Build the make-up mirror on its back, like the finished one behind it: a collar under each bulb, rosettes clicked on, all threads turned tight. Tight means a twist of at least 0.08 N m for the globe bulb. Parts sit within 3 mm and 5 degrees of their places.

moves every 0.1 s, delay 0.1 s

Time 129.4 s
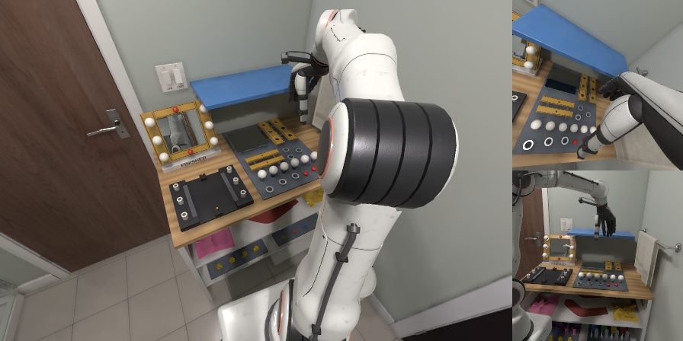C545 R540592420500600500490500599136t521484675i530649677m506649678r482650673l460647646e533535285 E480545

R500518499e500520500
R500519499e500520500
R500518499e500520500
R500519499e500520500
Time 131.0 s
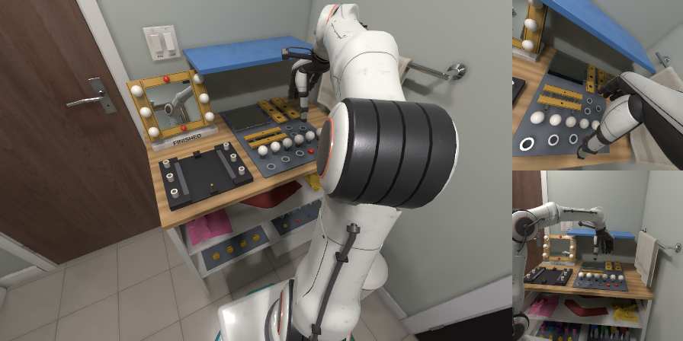C545 R540590420500600500490500599136t521484675i530649677m506649678r482650673l460647646e533534285 E480545

hold
hold
hold
Rt500495498i500507497m500503498r500501500
Rt500483492i500520489m500513492r500508496l500503498
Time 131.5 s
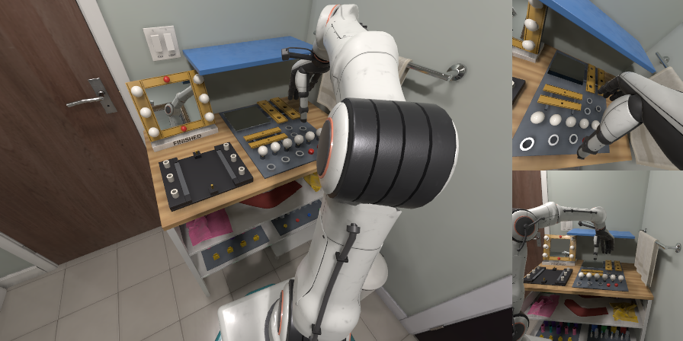C545 R540590420500600500490500599136t521484675i530649677m506649678r482650673l460647646e533534285 E480545

Rt499473484i500527482m500525483r500516489l498513491
Rt500472480i500527476m500529476r500525481l497524481
Rt500480483i500516483r500524480l497526476
Rt500490489i500509488m500509489r500519482
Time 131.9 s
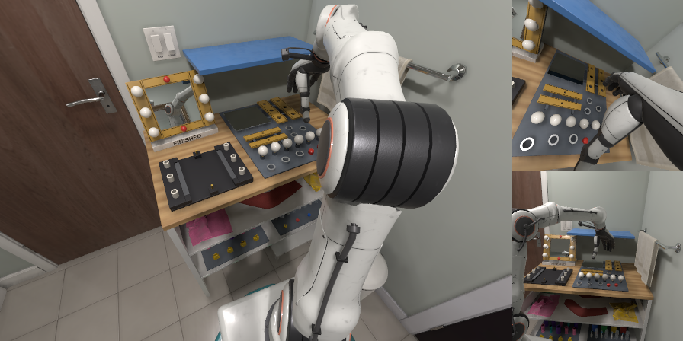C545 R540590420500600500490500599136t521454657i530679655m506678656r482672657l458665632e533534285 E480545

Rt498496495m500505495
Rt500499498l498505493
hold
R501499497 B502500500
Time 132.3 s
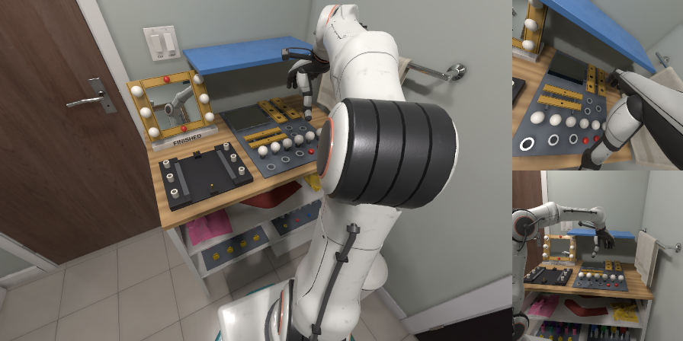C545 R540590420500600500490500599136t521447649i530684647m505685649r482685644l456677619e533534285 E480545

R503499493 B506501500
R504500491 B509501500
R504500491 B511502500
R505499490 B511501500
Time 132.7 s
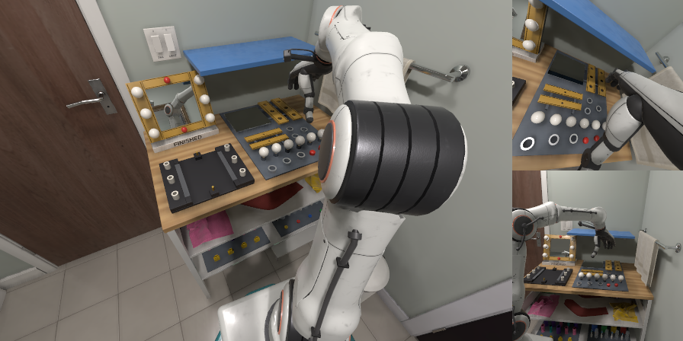C545 R542590416500600500490500599136t521447649i530685647m505685649r482685643l456677619e532533282 E480545

R504499491 B509501500
R504499494 B506501500
hold
hold
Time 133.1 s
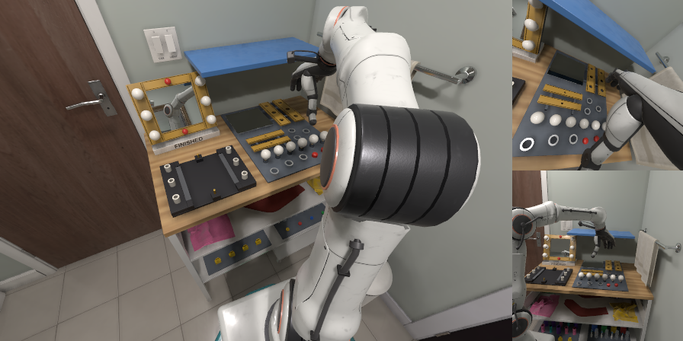C545 R543590414500600500490500599136t521447649i530685647m505685649r482686643l456677619e532533280 E480545

hold
hold
R499500501t500501500i500500501m500499501r500499501l501500500
R493505509500499501500t500505504i500495506m500495506r500495505l501498502
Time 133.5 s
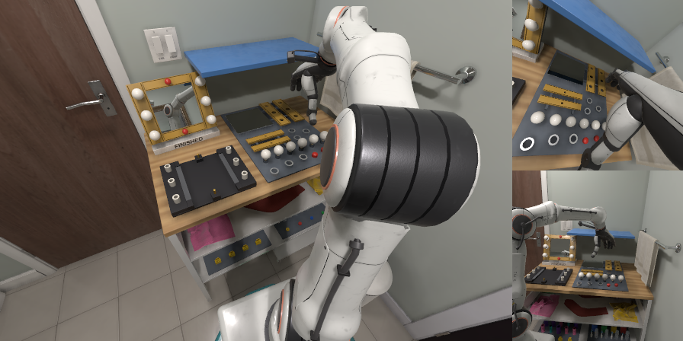C545 R543590414500600500490500599136t521448649i530685647m505685649r482685644l456677619e532533281 E480545

R485512518499497503500t500505504r500495505
R479518527498496505500t500502502i500498501m500499501
R475521532499496505500t500507505i500496502m500497500
R472523534499496506500t500501500i500499501m500498501
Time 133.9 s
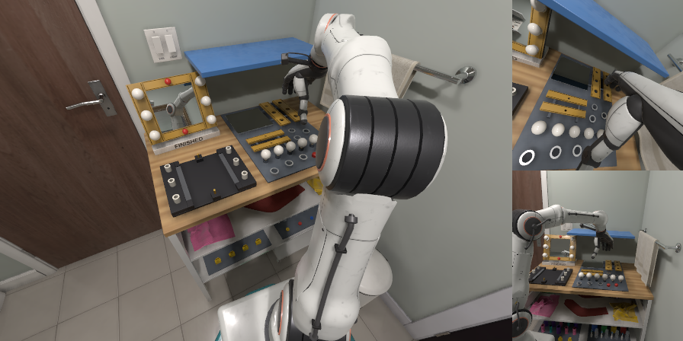C545 R536596423495600498485502599136t521452653i530680651m505681653r482680648l458672625e533535289 E480545

R472523534499496506500t500504503i500496503m500497503
R472524534500497506500t500498498i500501500m500500501
R471525534501497506500i500501500m500501500
R471524533501496506500
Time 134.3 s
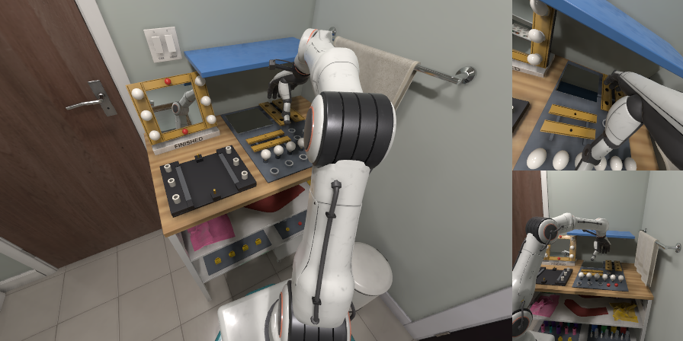C545 R523607438487599494479503598136t521454654i530678653m506679655r482680649l458672625e534541306 E480545

R471524533501496506500
R470525533501497506500
R470526532501497506500
R470526531502497507500
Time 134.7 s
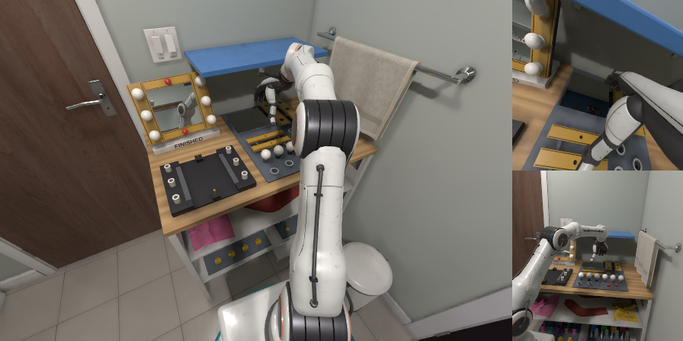C545 R508620455479597492472502596136t521453653i530679653m506680655r482680649l458672625e532555326 E480545

R471527530502497507500
R474524526502498506500
R478521523502498505500
R483516518502499505500
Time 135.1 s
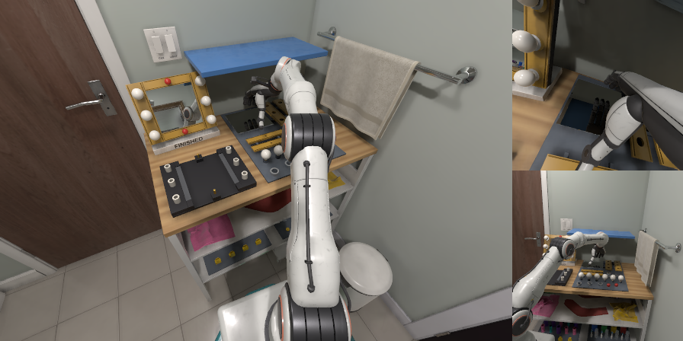C545 R497630465472596491468499595136t521453653i530679653m506680655r482680649l458672625e530566336 E480545

R489513512502500504500
R495507507
R497504505502500501500
hold
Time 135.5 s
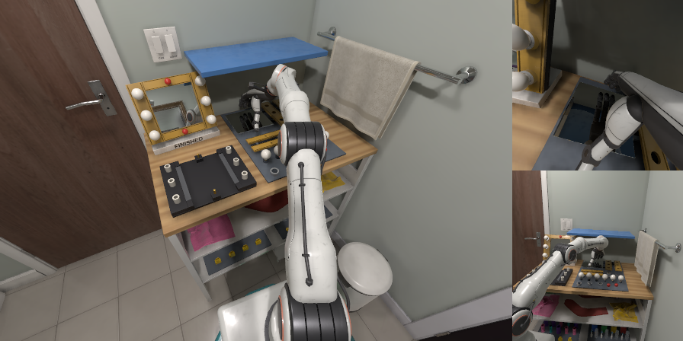C545 R493635470469595492467497594136t521453653i530679653m506680655r482680649l458672625e529575342 E480545

R500500500
hold
hold
hold
R498503503
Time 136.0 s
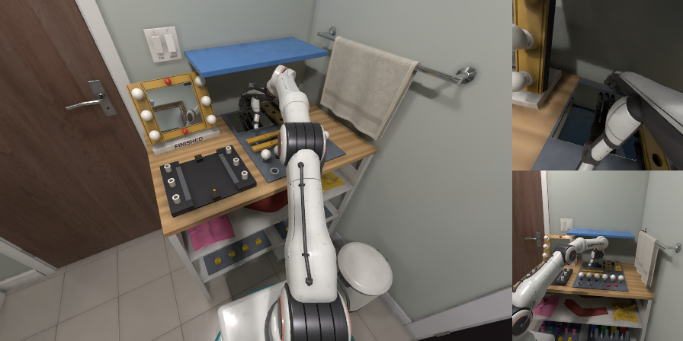C545 R492635471468595493467496594136t521453653i530679653m506680655r482680649l458672625e529575342 E480545

R496507506
R495510506500501500500
R495508506
R496505505500501501500
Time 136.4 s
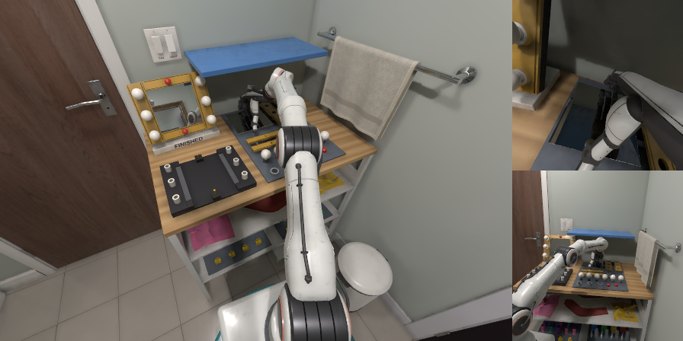C545 R491639474468595493468496595136t521453653i530679653m506680655r482680649l458672625e528579344 E480545

R497504503
hold
hold
R500499499
